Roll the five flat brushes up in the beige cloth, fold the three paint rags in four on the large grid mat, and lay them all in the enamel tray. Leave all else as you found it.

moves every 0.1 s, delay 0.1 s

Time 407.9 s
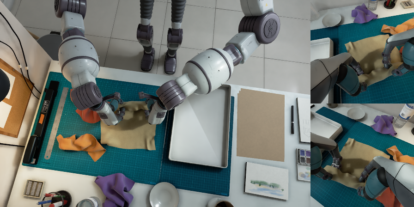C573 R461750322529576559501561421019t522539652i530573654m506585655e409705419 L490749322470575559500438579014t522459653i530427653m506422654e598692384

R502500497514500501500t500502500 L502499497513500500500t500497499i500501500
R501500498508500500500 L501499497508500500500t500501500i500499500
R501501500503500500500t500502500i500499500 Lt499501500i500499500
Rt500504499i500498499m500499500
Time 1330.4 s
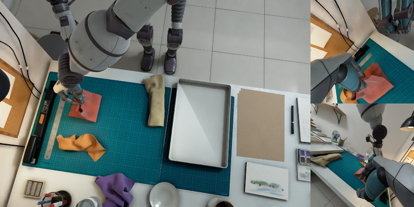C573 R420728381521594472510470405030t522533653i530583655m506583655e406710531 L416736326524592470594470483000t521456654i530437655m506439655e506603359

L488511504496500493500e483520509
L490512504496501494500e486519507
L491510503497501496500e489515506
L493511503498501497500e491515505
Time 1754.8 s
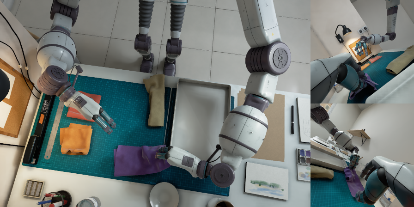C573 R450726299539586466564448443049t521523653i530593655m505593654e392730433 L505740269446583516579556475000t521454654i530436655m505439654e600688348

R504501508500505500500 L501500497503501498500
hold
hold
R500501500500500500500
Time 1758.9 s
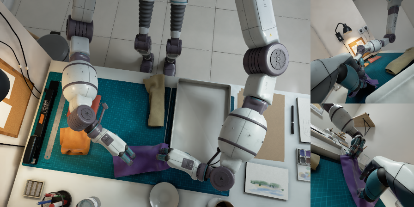C573 R470752270534589468565454440029t521533653i530583655m506583655e412731409 L506740269449584521580555476000t521454654i530436655m505439654e597686346

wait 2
R499496500
R499490500
R500486500
R500485502t501501500i500501500m500502500
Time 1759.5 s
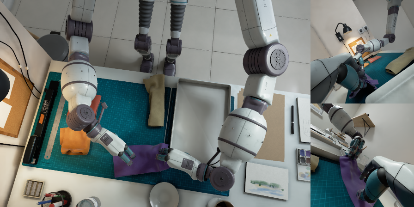C573 R469750270534589468565454440035t520527654i530583655m506583655e411731409 L506740269449584521580555476000t521454654i530436655m505439654e597686346

R495485511500501499500t502504500 L498498500500499498500
R489486521499502499500t502503500i500502500m500502500e490506521 L495497499501498497500
R485487527499502499500i500502500e488507527 L493496499502498496500
R486487528499502499500m500501500 L493496500502498496500
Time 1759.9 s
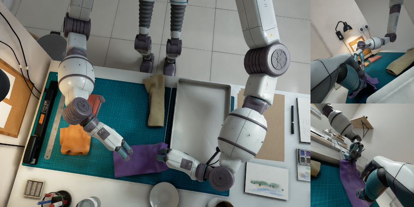C573 R467744274534588467564453439034t521530654i530584655m506585655e408731412 L505740268451585521582553478000t521454654i530436655m505439654e597686346

R486486527499502499500t500499500i500502500m500502500 L494495499501498496500e503491497
R487488527500502499500t500500499i500501500m500501500 L495496499501498496500
R486487527500502499500t500498500i500502500m500502500 L495496499502498496500
R486488527500502499500t500499500i500501500m500501500 L494497499502498496500
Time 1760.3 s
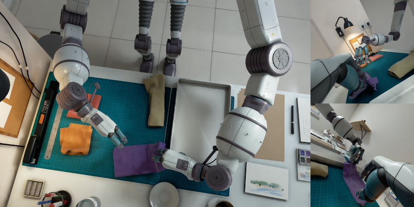C573 R461738286534587465561451437036t521530653i530586655m506586655e403733424 L503738268456587522586548482000t521454654i530436655m505439654e598683344

R488491524499502499500t500497500i500503500m500503500 L492495499501497495500
R491494521499502499500t500499500i500501500m500501500 L491495499501497495500
R493496520500502499500t500497500i500503500m500503500 L491495498501497495500
R493496519500503499500t500499500i500501500m500501500 L491496498502497495500
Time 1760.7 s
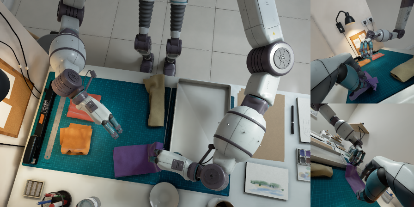C573 R456734296534586463558450436041t521527653i530589655m506589655e398734434 L500736268461590522590542486000t521454654i530436655m505439654e598681343

R493496519500503499500t500497500i500503500m500503500e498503521 L491496498502497495500
R493496520500503500500t500499500i499500500m500500499e499503522 L491495499501498495500
R493495520500503500500t500496500i500503500m500503500 L491494499501498495500
R494496518499503500500t500497500 L491495499501497495500
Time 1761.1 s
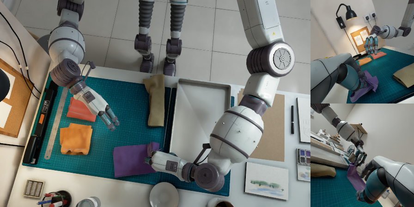C573 R453733303533586461555449434045t521525653i530591655m506591655e396735444 L497735267466591523592537490000t521454654i530436655m505439654e596678341

R496498512 L489497498501497494500
Rm500501500 L488497498501498493500
L486498498502498492500
L487499498502498492500
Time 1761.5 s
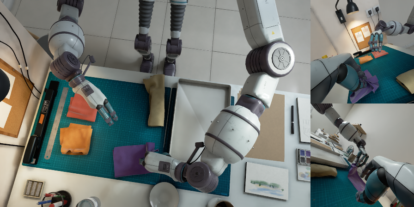C573 R451731308532586459553449433050t521523653i530593655m506593655e395735450 L492733267475594524596527494000t521454654i530436655m505439654e594675339

L487497497501498492500e489486491
L487498498501498492500
L486497498501498492500
L487498498501498493500
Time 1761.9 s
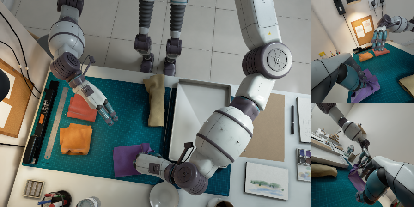C573 R452732308532586460553449433050t521523653i530593655m506593655e395736449 L487733266485595526599516497000t521454654i530436655m505439654e588670335

L492498499500498495500
L497500500500499498500
R500500500
hold
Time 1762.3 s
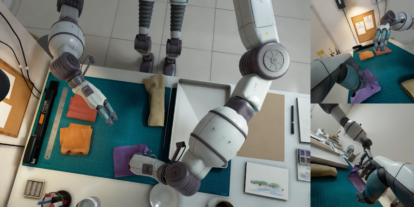C573 R451732308532586460553449433050t521523653i530593655m506593655e395736449 L484732265490596526599510499000t521454654i530436655m505439654e585667334

hold
hold
L494501500500500496500
L489502499500499492500
L485502498499499490500
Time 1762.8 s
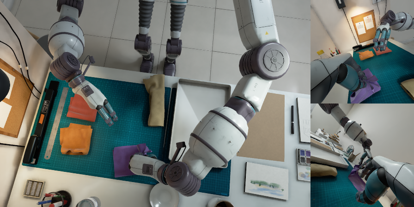C573 R451732308532586460553449433050t521523653i530593655m506593655e395736449 L484733265492596526600509500000t521454654i530436655m505439654e584667333

L485503498499499490500
L486502498499499490500
L486502498499499491500e477487493
L487503498499499490500
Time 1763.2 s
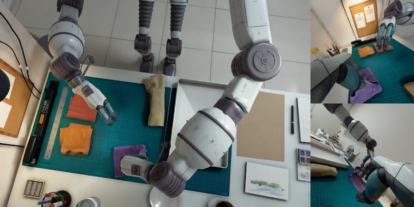C573 R451732308532586460553449433050t521523653i530593655m506593655e395736449 L478734265505597525600495501000t521454654i530436655m505439654e575663330

L486503499499499490500
L487505499499499491500
L489505499498500493500
L490506499498500494500
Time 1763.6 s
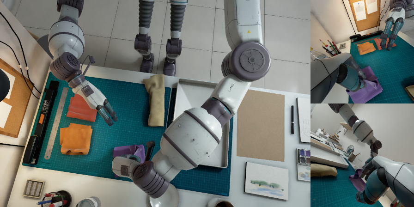C573 R451732308532586460553449433050t521523653i530593655m506593655e395735449 L474735264516596525598483502000t521454654i530436655m505439654e565659328

L489506499498500494500
L489506499498500493500
L489506499498500493500
L490507499498500494500
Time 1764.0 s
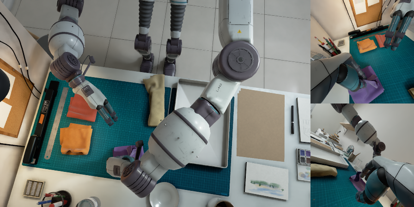C573 R451732308532586460553449433050t521523653i530593655m506593655e395735449 L470738263526594522596473503000t521454654i530436655m505439654e556657328

L490506499498500494500
L490506499498501494500
L490505499498501494500
L493504499498500496500
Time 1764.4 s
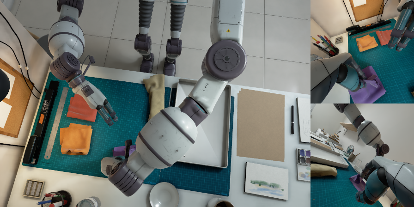C573 R451732308532586460553449433050t521523653i530593655m506593655e395735449 L466740263534592520593464504000t521453654i530436655m505439654e547657328

L498501500499500498500
L501500500
hold
hold
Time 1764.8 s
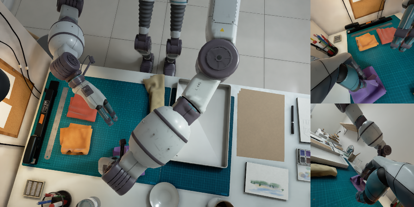C573 R451732308532586460553449433050t521523653i530593655m506593655e395735449 L464741263538591519592461504000t521453654i530436655m505439654e544657329

hold
hold
hold
L496503499500498498500
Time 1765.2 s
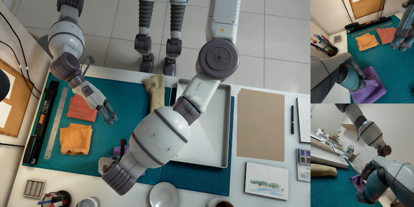C573 R451732308532586460553449433050t521523653i530593655m506593655e395735449 L464741263538591519592461504000t521453654i530436655m505439654e544657329

L493506499500496495500
L490507499500496494500
L490507499499496494500
L491507498499495494500
